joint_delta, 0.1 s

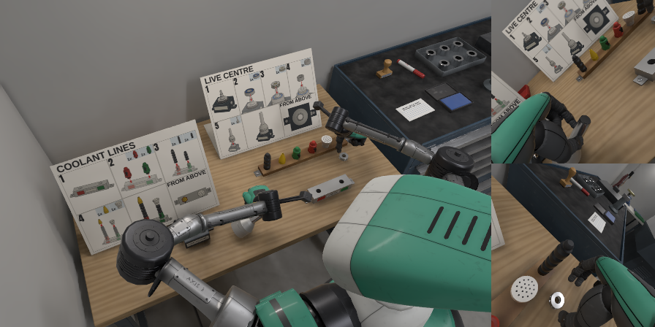R joints 72 45 -70 83 40 -106 110, 564 -344 927, -1 0 -100, 18 -98 0, 49, tips 15 15 125, 24 78 125, 6 79 125, -10 41 66, -21 39 60. L joints 115 38 -119 127 53 -62 91, 431 47 955, 0 0 -100, -98 19 0, 4, tips 15 -33 123, 16 -61 124, 6 -44 63, -10 -41 56, -22 -42 51. Torso joints 284. Base. Camera -101 337 1932, 57 -25 -78, -42 -91 -1

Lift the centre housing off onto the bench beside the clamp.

R499499499499500501500499t500500500i500500500m500500500r500500500l501500500 L524553497516524508451496t505466483i506534481m500499500r499498499l500500500
